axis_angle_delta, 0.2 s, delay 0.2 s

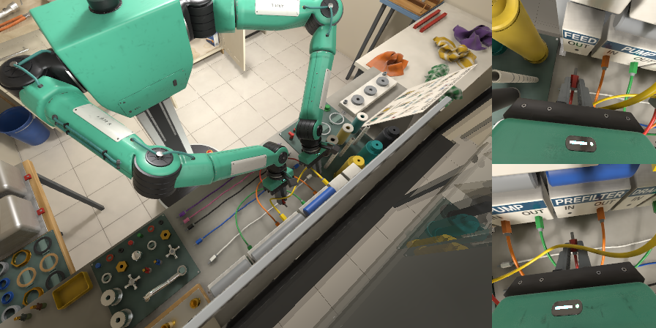R 635 163 104, 49 -13 -86, -2 -99 14, 15. L 640 350 101, 50 0 -86, 2 -100 1, 15. Base. Camera 756 -107 923, -35 28 -89, 63 78 0

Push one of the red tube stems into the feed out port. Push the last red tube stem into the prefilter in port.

right position: 2.7 0.1 -1.0; rotation: 0.68 -0.31 0.66 0.6; gripper: 0.0
left position: 2.6 0.0 -0.9; rotation: 0.61 -0.50 -0.62 0.6; gripper: 0.0
base: 0.0 0.0 0.0
